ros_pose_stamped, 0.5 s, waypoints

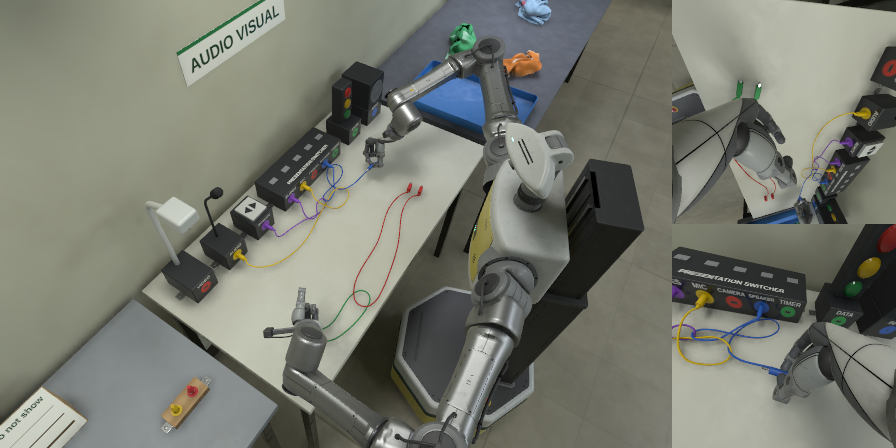R 486 -338 67, 0 40 -92, 79 -56 -24, 0, tips 18 41 122, 19 61 123, 7 49 68, -12 47 60. L 562 272 158, 30 -95 -8, 3 -7 100, 11, tips 17 -31 122, 18 -71 123, 7 -47 80, -11 -44 71. Base. Camera 335 800 1206, 15 -59 -79, -97 -25 0
right_pose: {position: {x: 0.4862, y: -0.3376, z: 0.0671}, orientation: {x: -0.878, y: -0.434, z: -0.088, w: 0.182}}
right_gripper: {position: 0.0000}
right_thumb: {thumb_x: 0.0181, thumb_y: 0.0410, thumb_z: 0.1217}
right_index: {index_x: 0.0192, index_y: 0.0609, index_z: 0.1228}
right_middle: {middle_x: 0.0068, middle_y: 0.0485, middle_z: 0.0677}
right_ring: {ring_x: -0.0115, ring_y: 0.0468, ring_z: 0.0602}
left_pose: {position: {x: 0.5621, y: 0.2725, z: 0.1578}, orientation: {x: 0.725, y: 0.113, z: 0.101, w: 0.672}}
left_gripper: {position: 0.0113}
left_thumb: {thumb_x: 0.0165, thumb_y: -0.0312, thumb_z: 0.1220}
left_index: {index_x: 0.0178, index_y: -0.0705, index_z: 0.1234}
left_middle: {middle_x: 0.0067, middle_y: -0.0469, middle_z: 0.0799}
left_ring: {ring_x: -0.0108, ring_y: -0.0438, ring_z: 0.0711}
base: {forward: 0.0000, left: 0.0000, turn_left: 0.000}

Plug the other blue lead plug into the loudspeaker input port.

right_pose: {position: {x: 0.4722, y: -0.4738, z: 0.0682}, orientation: {x: -0.972, y: -0.161, z: -0.143, w: 0.093}}
right_thumb: {thumb_x: 0.0206, thumb_y: 0.0685, thumb_z: 0.1068}
right_index: {index_x: 0.0246, index_y: 0.0359, index_z: 0.1058}
right_middle: {middle_x: 0.0068, middle_y: 0.0479, middle_z: 0.0680}
right_ring: {ring_x: -0.0114, ring_y: 0.0462, ring_z: 0.0604}
left_pose: {position: {x: 0.5623, y: 0.2725, z: 0.1577}, orientation: {x: 0.725, y: 0.113, z: 0.101, w: 0.672}}
left_gripper: {position: 0.0116}
left_thumb: {thumb_x: 0.0166, thumb_y: -0.0311, thumb_z: 0.1220}
left_index: {index_x: 0.0178, index_y: -0.0695, index_z: 0.1232}
left_middle: {middle_x: 0.0066, middle_y: -0.0471, middle_z: 0.0803}
left_ring: {ring_x: -0.0108, ring_y: -0.0439, ring_z: 0.0707}
